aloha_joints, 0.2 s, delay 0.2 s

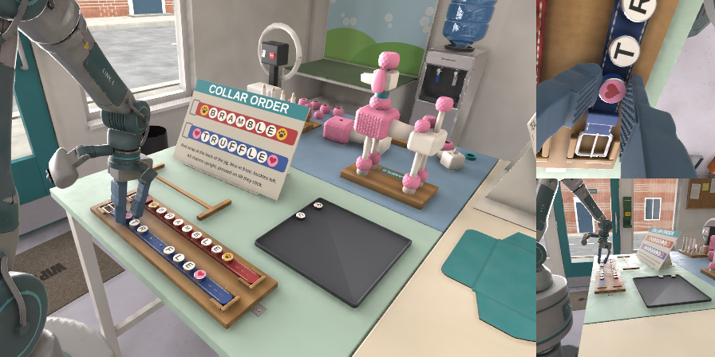R joints -35 19 121 9 49 -62, 347 252 854, -20 0 -98, -98 0 20, 22. Torso joints 67. Base. Camera 44 -446 1370, 66 56 -50, 66 -75 4
[-0.602, 0.340, 2.113, 0.154, 0.853, -1.082, 0.25, 0.067, 0.000, 0.000, 0.000]

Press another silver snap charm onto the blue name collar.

[-0.602, 0.357, 2.117, 0.156, 0.833, -1.085, 0.14, 0.067, 0.000, 0.000, 0.000]
